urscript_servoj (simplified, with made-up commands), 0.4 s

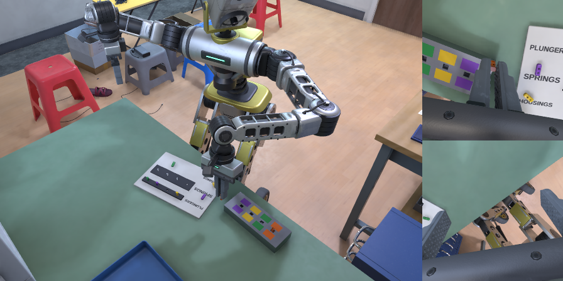R joints 124 66 -89 118 -62 111 -80, 325 -271 257, 0 0 -100, -68 -74 0, 110. L joints 92 46 -87 95 -100 92 38, 511 240 104, 17 10 -98, -16 -98 -13, 7. Torso joints 303. Base. Camera 1056 518 879, -64 -36 -68, -49 87 -1
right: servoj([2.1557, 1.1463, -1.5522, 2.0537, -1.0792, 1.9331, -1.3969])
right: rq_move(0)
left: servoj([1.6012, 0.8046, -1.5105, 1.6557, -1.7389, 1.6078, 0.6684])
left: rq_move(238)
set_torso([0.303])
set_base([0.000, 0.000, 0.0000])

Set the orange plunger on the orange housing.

right: servoj([2.1573, 1.1451, -1.5514, 2.0526, -1.0784, 1.9346, -1.3963])
left: servoj([1.5799, 1.0634, -1.5169, 1.7321, -1.8427, 1.5219, 0.4194])
left: rq_move(255)
set_base([0.000, 0.000, -0.0002])
